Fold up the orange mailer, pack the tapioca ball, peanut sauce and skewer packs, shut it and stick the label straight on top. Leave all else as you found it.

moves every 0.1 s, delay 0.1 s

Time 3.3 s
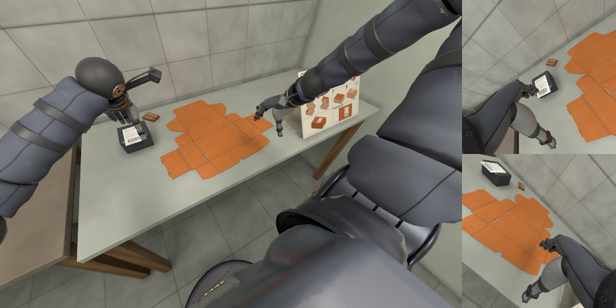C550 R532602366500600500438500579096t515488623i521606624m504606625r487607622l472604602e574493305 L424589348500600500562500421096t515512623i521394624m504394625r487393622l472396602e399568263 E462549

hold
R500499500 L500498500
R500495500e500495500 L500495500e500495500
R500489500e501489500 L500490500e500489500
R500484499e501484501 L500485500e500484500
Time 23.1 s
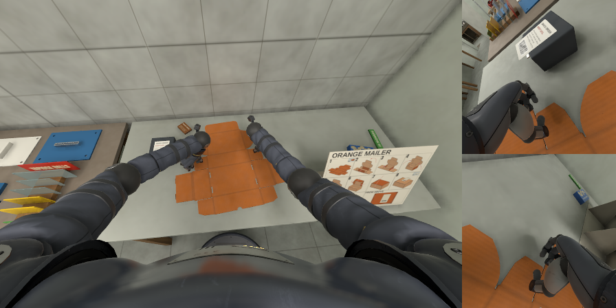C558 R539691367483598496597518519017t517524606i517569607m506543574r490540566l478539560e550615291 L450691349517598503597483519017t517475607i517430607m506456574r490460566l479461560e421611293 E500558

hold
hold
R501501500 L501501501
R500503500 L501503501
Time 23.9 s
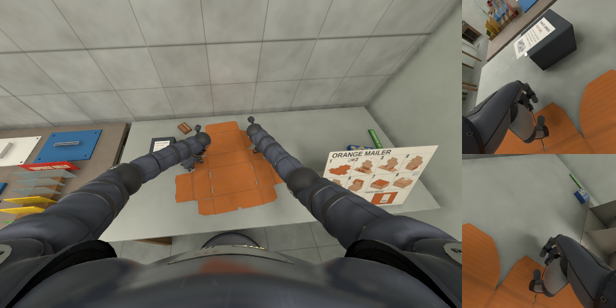C558 R539693367483598496597518519017t517524606i517569607m506543574r490540566l478539560e549615292 L450693349517599503597483519017t517475607i517430607m506456574r490460566l479461560e423611293 E500558

R500505500 L501505500
R500505500 L501505500
R500505501 L501505500
R500505500e500497504 L500505500
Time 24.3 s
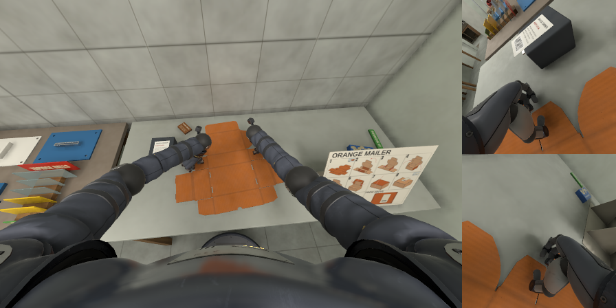C558 R539695367483598496597518519017t517524606i517569607m506543574r490540566l478539560e548614293 L451696349517598503597483519017t517475607i517430607m506456574r490460566l479461560e425612293 E500558

R499504500e501497504 L501505501
R500505500e500496504 L501505501
R500500500 L500500500i500500501
Ri500501501
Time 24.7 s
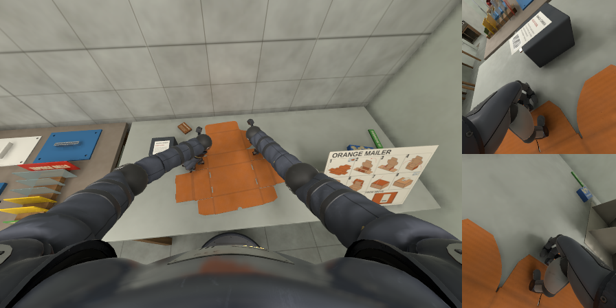C558 R539697367483598497597517519017t517524606i517569607m506543574r490540566l478539560e548612294 L451697350517599503597483519017t517475607i517430606m506456574r490460566l479461560e426612294 E500558

hold
Li500500501
hold
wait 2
R500501500 L502502500
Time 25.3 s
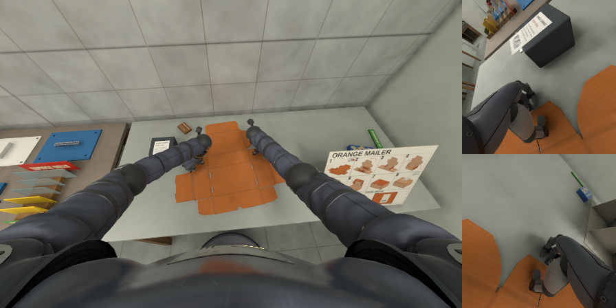C558 R539697367483598496597518519017t517524606i517570608m506543574r490540566l478539560e549613294 L451697350517599503597483519017t517476607i517431608m506456574r490460566l479461560e426612293 E500558

R500502500 L504502501
R496502500 L507502501
R493501499 L509502502500500499500
R491501498500499500500 L510502502
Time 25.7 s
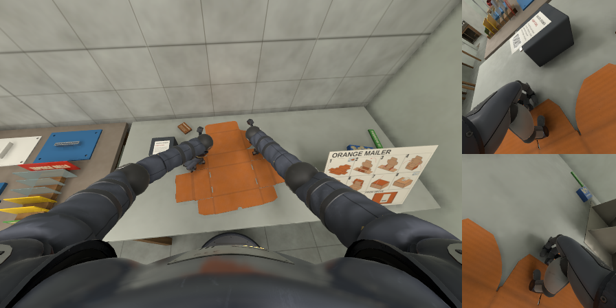C558 R538697367483598497597517519017t517524606i517570607m506543574r490540566l478539560e547612294 L453697350517599503597483519017t517476607i517430607m506456574r490460566l479461560e428612294 E500558

R492501499e500499501 L509502502
R495498499500500500500e504498502 L506499501
R497494500e507500500 L505495501
R498492500i500497500 L504492501i500503500
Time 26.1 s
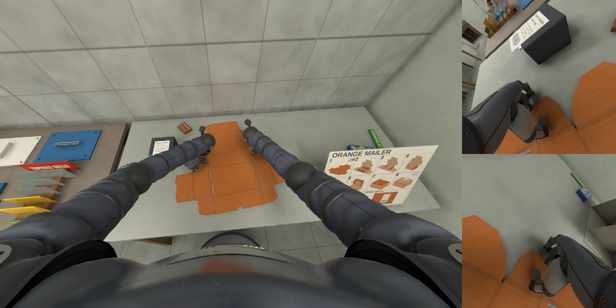C558 R536695366483599497597517519019t517524606i517573608m506543574r490540566l478539560e549612294 L455696350517599503597483519019t517476607i517427609m506456574r490460566l479461560e429612294 E500558

R498490499i500496499 L503490501
R497488499500500501500i500495499 L503488500501500499500i500505499
R496486500500500503500i500494499 L504486501501500497500
R494485499499500505500i501494498 L507484502501500495500i500506498
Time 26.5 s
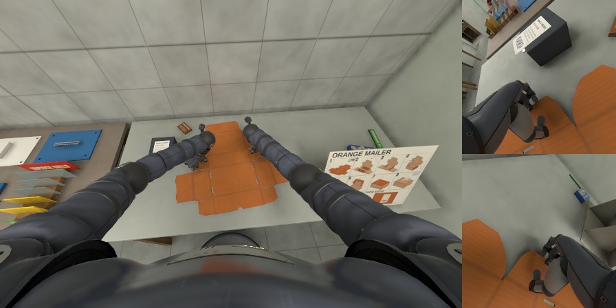C558 R535690366482598497596518519019t517524606i516572609m506543574r490540566l478539560e553614293 L456691350519598504596481519019t517476607i516428609m506456574r490460566l479461560e426611294 E500558

R492485499498500506500i501494498 L509483502501500494500i501506498
R489485498498500508500i501494498 L512484502501500492500
R486486497498500509500 L514485503502500491500i501506498
R484489497498499510500i501494499 L517488504502501490500i501506498
